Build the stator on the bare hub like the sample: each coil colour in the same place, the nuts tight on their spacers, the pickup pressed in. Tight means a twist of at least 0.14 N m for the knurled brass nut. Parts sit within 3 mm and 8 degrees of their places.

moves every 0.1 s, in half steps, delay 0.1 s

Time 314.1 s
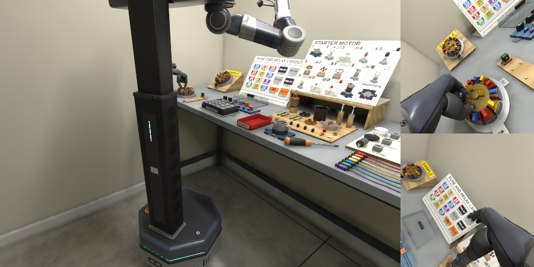C524 R600511576500600500549500587096t515488623i521606624m504606625r487607622l472604602e588510494 L464590659506600503413507451003t519466624i517441625m507455563r489457556l478458551e438563574

hold
L500498500500512500500
L498498501500524500500
L498498501500528500500
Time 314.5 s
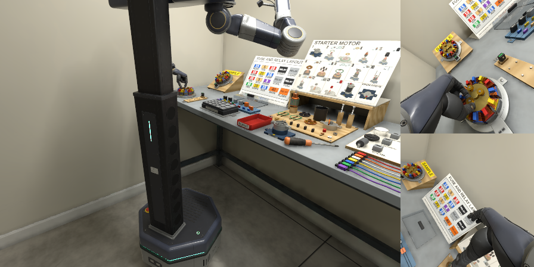C524 R600511576500600500549500587096t515488623i521606624m504606625r487607622l472604602e588510494 L464590659506600502410507457003t519466624i517441625m507455563r489457556l478458551e439563576

L498498501500526500500
L498498501499516498500t495472488
hold
hold
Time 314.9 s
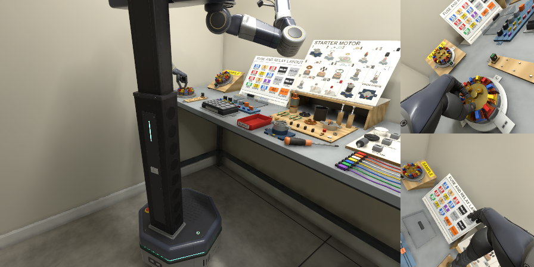C524 R600511576500600500549500587096t515488623i521606624m504606625r487607622l472604602e588510494 L464590659507600501405507471003t520466624i517441625m507455563r489457556l478458551e441561582

L499498498501490502500t496478492i503522491
L499498498501480502500t498492498i501508498
L500500496500478500500t500501500i499499500
L500500496500478500500t500501500i499498500
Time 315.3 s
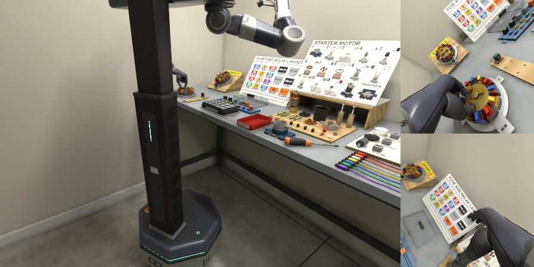C524 R600511576500600500549500587096t515488623i521606624m504606625r487607622l472604602e588510494 L464589659506600502408507462004t519467625i517441626m507455563r489457556l478458551e440562579

L498498496500478500500t500502499i499496499
L498496496500474500500t501503499i500496499
L498496496500462500500i500497500
L496498497500448500500
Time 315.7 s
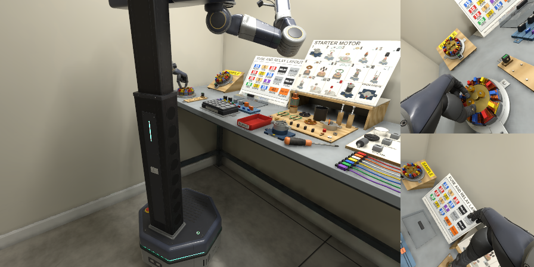C524 R600511576500600500549500587096t515488623i521606624m504606625r487607622l472604602e588510494 L465589659506600503417507444010t519471624i516437625m507455563r489457556l478458551e437563574

L496500497500440500500t498501500i499499500m500501504r500500503l501502502
L499500498500436500500t497500500m500501507r500501504l501502503
L499498498500434500500t496500500i499499500m500502507r500502507l501502506
L499498498500436500500m500500506
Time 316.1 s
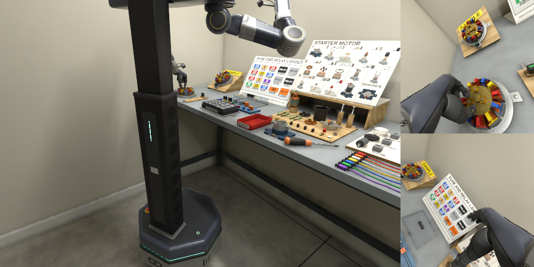C524 R600511576500600500549500587096t515488623i521606624m504606625r487607622l472604602e588510494 L464589658503600505451506413011t518472624i516435625m507457568r490458559l479460553e431565564

L500500500500438500500m499500504r500499503l500501503
L498502501500440500500r500500502l500500502
L497502499500454500500m500500502r500500502
L497502499500472500500t500498500i500502500r500501503l501500502
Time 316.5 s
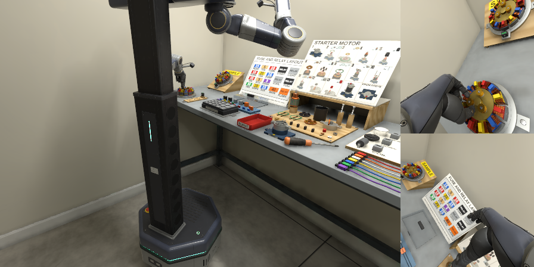C524 R600511576500600500549500587096t515488623i521606624m504606625r487607622l472604602e588510494 L465589658500600506494506400011t516472624i515435625m506457573r490459564l478461558e428565563

L497502499500486500500t500497500i500504499r500501501
Lt500498500i500502500r500501501
Lt499498500i500503500
Li500501501
Lt499497500i500504500
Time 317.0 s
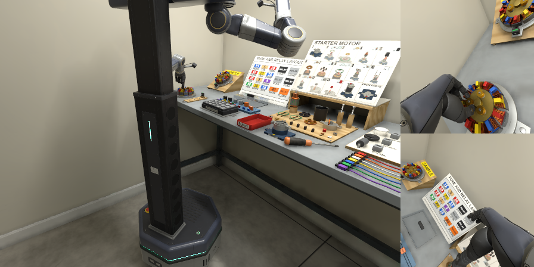C524 R600511576500600500549500587096t515488623i521606624m504606625r487607622l472604602e588510494 L465589658500600506503506400007t516469624i515437625m507457574r490460566l479461559e429565563

Lt500501500i501505500
Lt500501500i500502500
Lt501496499i501505498r500500499
Lt501491498i501509497m500500497r500500497l500500498
Lt501490498i502510497l501500497
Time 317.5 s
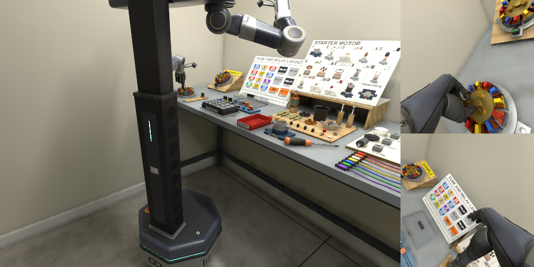C524 R600511576500600500549500587096t515488623i521606624m504606625r487607622l472604602e588510494 L465589658500600506503506400006t515470624i516440626m507457574r490460566l479461560e429565563

Lm500500497r500500497
Lm500500497r500500497l501499497
Lm500500497r500500497
Lm500500497r500500497l500500498
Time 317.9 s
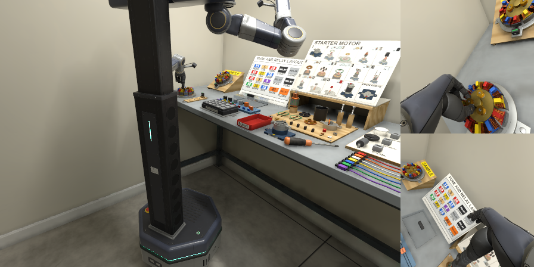C524 R600511576500600500549500587096t515488623i521606624m504606625r487607622l472604602e588510494 L465589658500600506503506400004t515468624i517441626m507457571r490460563l479461557e429565563

Lt501488496i501512495m500500497r500499497l500500498
Lt502479493i503521491m500500497
Lt503473489i505527487m500500497r500499498l500499498
L497500499502510499500r500499498
L496500500502520499500t503472488i505528487m500499498
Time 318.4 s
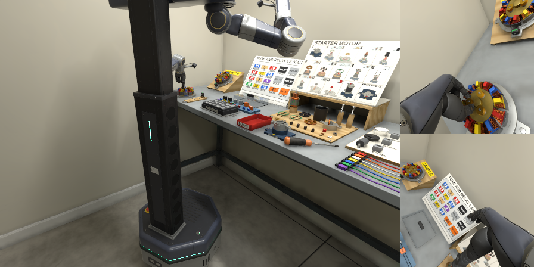C524 R600511576500600500549500587096t515488623i521606624m504606625r487607622l472604602e588510494 L465589658500600506503506400003t516467624i517441625m507457566r490459558l479460553e429565563

L493498499500522500500t502475490i505525489l500499499
L493498499500522500500t501473488i505527487m500499498r500499499
L494500501500522500500l500499499
L494500501500522500500r500499499
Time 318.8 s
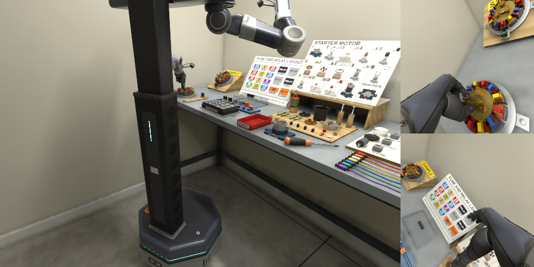C524 R600511576500600500549500587096t515488623i521606624m504606625r487607622l472604602e588510494 L465589658501600507487507401003t517466624i516441625m507455563r490458557l478459552e428565562

L496498500499524498500r499499499
L496498500499524498500
L496500502502522499500
L496500502502522499500t498481493i503522491
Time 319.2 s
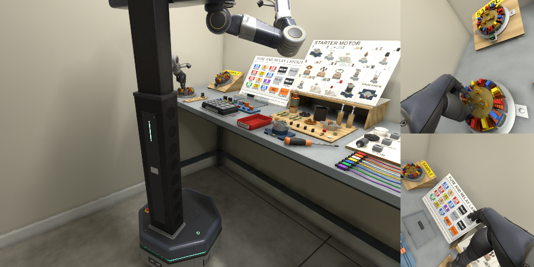C524 R600511576500600500549500587096t515488623i521606624m504606625r487607622l472604602e588510494 L464589658502600506469506405003t518466624i516441625m507455563r490457556l478458551e428565562

L496498500500524500500t496485495i502517493
L498500501500522500500t496482493i501520491
L495500503500512500500t498479492i499522490
Lt500475490i503524489
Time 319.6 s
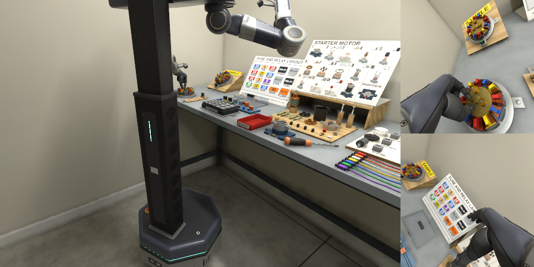C524 R601511576500600500549500587096t515488623i521606624m504606625r487607622l472604602e588510494 L465589658504600506453507412003t516467624i517443625m507455563r489457556l478458551e429565563

L488498504500500500500t501472488i504526487
hold
hold
L490500503500488500500t501479492i503520491
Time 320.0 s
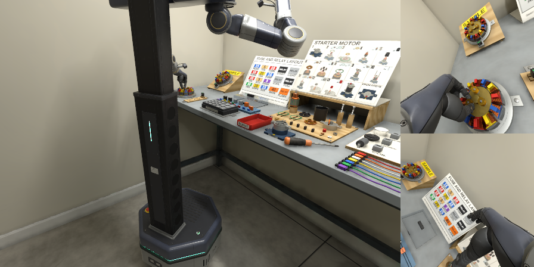C524 R601511576500600500549500587096t515488623i521606624m504606625r487607622l472604602e588510494 L465589658504600505451506413002t516467624i517443625m507455562r489457556l478458551e430565563

L492500502500478500500t500493498i501507498
L492498502501476502500t500501500i500499500
L491500500501476502500t501502500i501498500
L493498499500476500500t500502500i500498500
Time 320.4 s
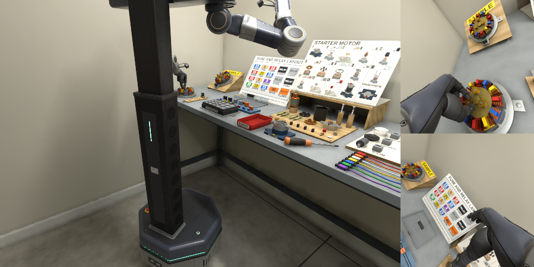C524 R600511576500600500549500587096t515488623i521606624m504606625r487607622l472604602e588510494 L465589658503600506461506408005t516468624i517441625m507455562r489457556l478458551e429565563

L497496499500474500500t500503500i500498500
L501496497500464500500
L501498497500452500500t500501500i500498500m500500501r500500501
L499500498500444500500t499500500i499497500m500501505r500502503l500501501
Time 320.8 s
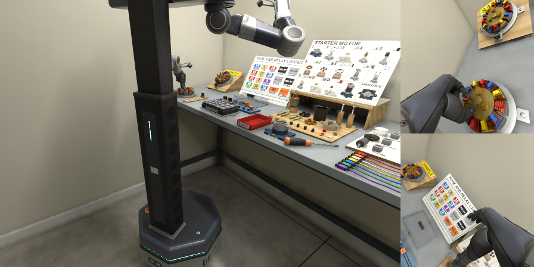C524 R600511576500600500549500587096t515488623i521606624m504606625r487607622l472604602e588510494 L464589658502600506483506402009t516471624i517439625m507455562r489457556l478458551e428565562

L499500498501446502500m500501507r501503503l501503503
L498502501501460502500m500501507r500501505l501502505
L498502501500474500500i499500500m499500507r500500508l501501507
Lt500496500i500505499r500500506
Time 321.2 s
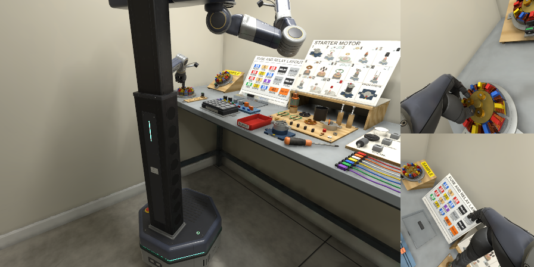C524 R600511576500600500549500587096t515488623i521606624m504606625r487607622l472604602e588510494 L465589658498600507520507402010t516471624i516436626m507457569r490460560l478461554e431565565

L497500499500496500500t501493499i501508498m500500499r500500501l500499500
Lt501491498i501509497r500500497l501500497
Li501506498m500500497l501499497
Lt500497499i500503499m500500497r500500497l501499498
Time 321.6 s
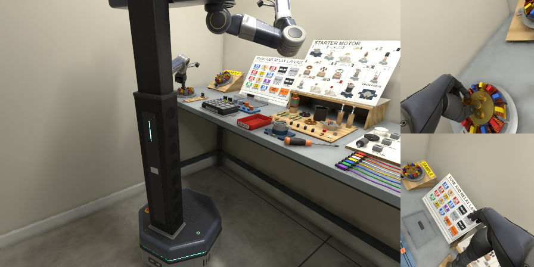C524 R600511576500600500549500587096t515488623i521606624m504606625r487607622l472604602e588510494 L464589658498600506526507404005t515468624i516440625m506457571r490460563l479460557e433565566

Lm500500497r500500497l500499498
Lm500500497r500499497
Lm500499498
hold
hold
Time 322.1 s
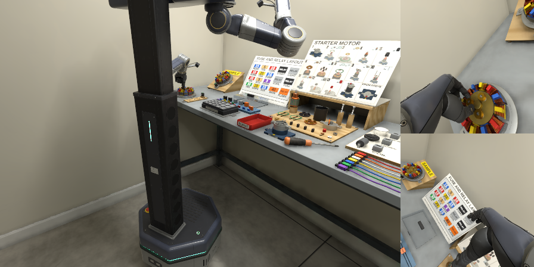C524 R600511576500600500549500587096t515488623i521606624m504606625r487607622l472604602e588510494 L465589658498600506526507404006t515468624i516440624m507456567r490459559l479459554e433565566

Lt500498500i500501500
Lt499500500i500501500m500501500
L497500499500508500500t500501500i500500499
L497500499500520500500t501500500i500500499
L496500497500526500500
L495500498501528497500t500499500i500501500
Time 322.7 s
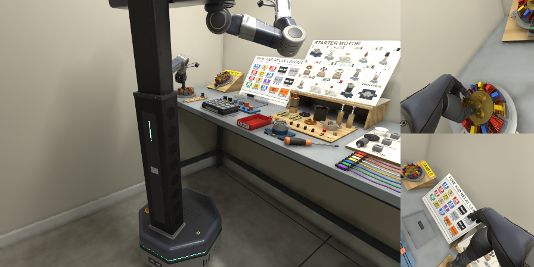C524 R600511576500600500549500587096t515488623i521606624m504606625r487607622l472604602e588510494 L465589658498600506519506402007t515469624i516439624m507456567r490459559l479459554e431565565

L496498500501522497500
L497498499500510500500
hold
Li500502500
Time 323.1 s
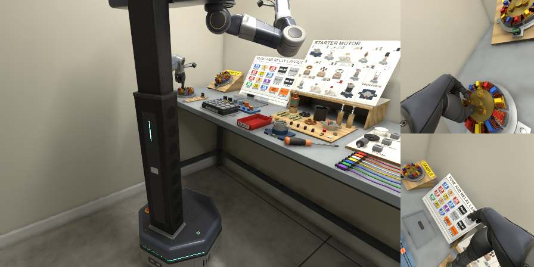C524 R600511576500600500549500587096t515488623i521606624m504606625r487607622l472604602e588510494 L464589658500600506503506400007t515469624i516439624m507457566r490459559l479459554e429565563

Lt500497499i500500501m500500507r500501506l500501505
Lt501496499i500501500m500500505r500501504l500501503
Li500502499m500499502r500500502l500500501
Lt500496499m500499498r500499498
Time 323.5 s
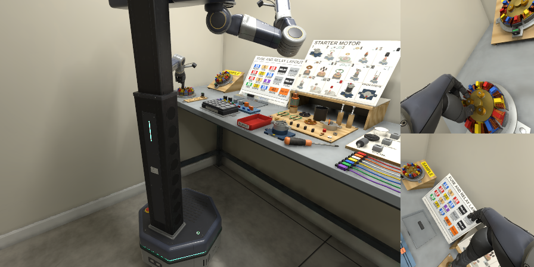C524 R600511576500600500549500587096t515488623i521606624m504606625r487607622l472604602e588510494 L465589658500600506503506400006t515469624i515438625m507457571r490460563l478460557e429565563

Lm500500497l501500498
hold
Lt501496500r500500499
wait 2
Lt501492498i501505499
L497500499500502500500t501488496i501510497m500499498r500499498l500499499
L496500500500510500500t501487496m500500497r500500497l500499498
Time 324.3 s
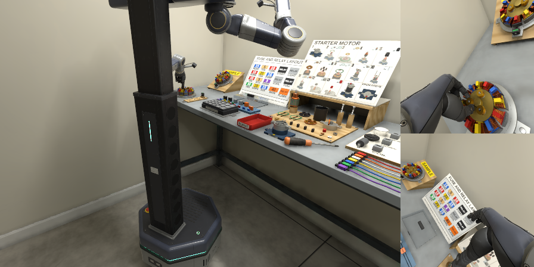C524 R600511576500600500549500587096t515488623i521606624m504606625r487607622l472604602e588510494 L465589658500600506504506400005t515468624i516439624m507457568r490459561l479460555e429565563

L496500500500520500500i502511497r500500497
L496500500500524500500t502486495i502512496m500500497r499499497l500499498
L496500502502524499500t502488496i502510497l500499498
L496500502501522497500t501488496
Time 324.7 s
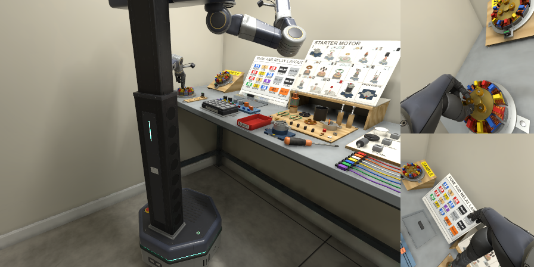C524 R600511576500600500549500587096t515488623i521606624m504606625r487607622l472604602e588510494 L464589658500600506491506401003t515467624i516440625m507456565r490459558l479459553e428565562

L496498502499522498500t501485495i502512496m500499499r500499499
L496498502500524500500t500482494i502515495
L498500501500524500500t500479492i503518493
L496498502500524500500t500476491i504520492
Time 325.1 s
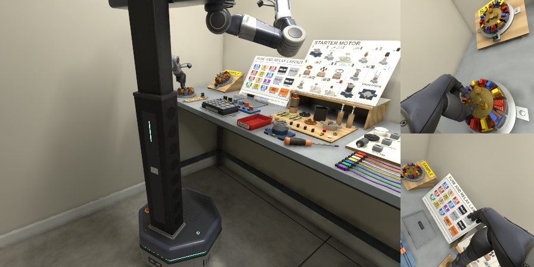C524 R600511576500600500549500587096t515488623i521606624m504606625r487607622l472604602e588510494 L464589658502600506473506404004t517467624i516441624m507455563r490457556l478458551e428565562

L496498502502524499500t500474489i504522490
L498500501502524499500t499473488i503524489
L498500501500522500500t498472488
L498498501499514498500
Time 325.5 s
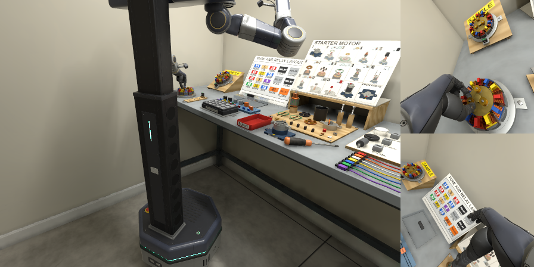C524 R600511576500600500549500587096t515488623i521606624m504606625r487607622l472604602e588510494 L464589659503600506456507410003t519466624i519441625m507455563r490457556l478458551e429565563

hold
hold
hold
L496500502500508500500
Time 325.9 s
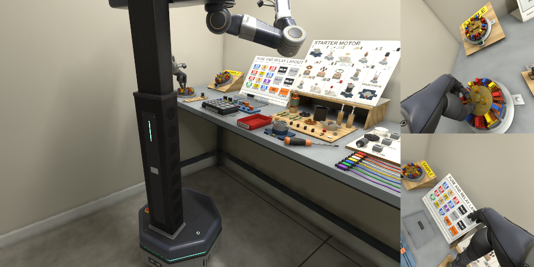C524 R600511576500600500549500587096t515488623i521606624m504606625r487607622l472604602e588510494 L464589659504600505451507413003t519466624i516441624m507455563r490457556l478458551e429565563

L496500502500516500500t496473488
L496500502500520500500
L496500502500518500500
L496498502500510500500
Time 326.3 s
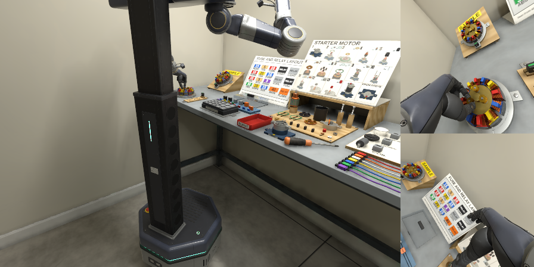C524 R600511576500600500549500587096t515488623i521606624m504606625r487607622l472604602e588510494 L464589659504600505442506418003t520465624i516441625m507455563r490457556l478458551e431565565

L496498502500504500500
hold
Lt493473488
L498500501t496480492i504519492
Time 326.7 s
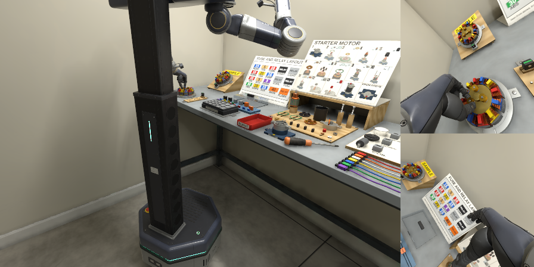C524 R600511576500600500549500587096t515488623i521606624m504606625r487607622l472604602e588510494 L464589659504600505439506421003t520465624i516441625m507455563r490457556l478458551e431565566

L498500501502490499500t498493498i501507498
L500500500500482500500t500501500i499499500
L501500497500478500500t500502500i498498500
L501500497500476500500t499502500i499497500
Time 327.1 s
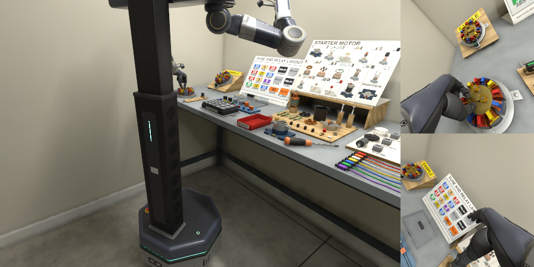C524 R600511576500600500549500587096t515488623i521606624m504606625r487607622l472604602e588510494 L464589659504600505444507417005t521467624i517440625m507455563r490457556l478458551e430565565

L501498497500474500500
L501496497500470500500
L498498496498456501500i500501500
L497500499500442500500i500501500
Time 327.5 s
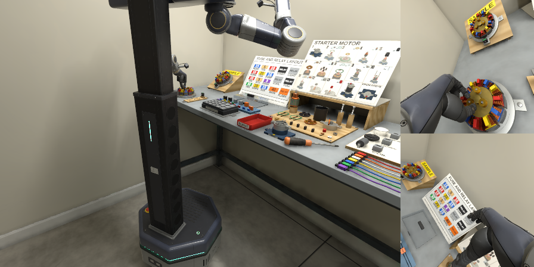C524 R600511576500600500549500587096t515488623i521606624m504606625r487607622l472604602e588510494 L465589658503600506463507407008t520469624i516437625m507455563r490457556l478458551e428565562

L498500501502450499500t499501500i500499500m500501503r500501502l500501501
L500500500502466499500t495500500m499501511r500503510l501503508
L499502498500482500500m499501507r500502507l501502506
Lt497497500i500502500m499500507r500501507l501501506
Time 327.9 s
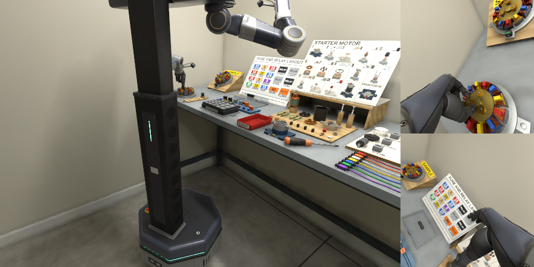C524 R600511576500600500549500587096t515488623i521606624m504606625r487607622l472604602e588510494 L465589659500600507497507400008t518470624i516437625m507456567r490459559l478460553e428565563

Lt499496500m500500503
Lt499500500i500503500l500500502
L496498500t499501500i500503501
Li500503501
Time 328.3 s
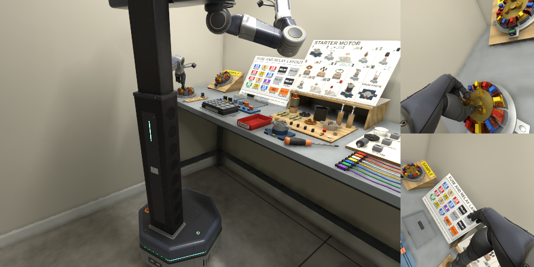C524 R600511576500600500549500587096t515488623i521606624m504606625r487607622l472604602e588510494 L465589658500600507499507400006t516469625i516438625m506457574r490460566l479461559e428565563

Lt500498500i500501500
Lt500493499i500504498m500500499r500500499l500500499
Lt500494499i500503498m500500497r500500497l500500497
Lt500493499i500504499
L497500499i501505499m500500497r500500497l501500497
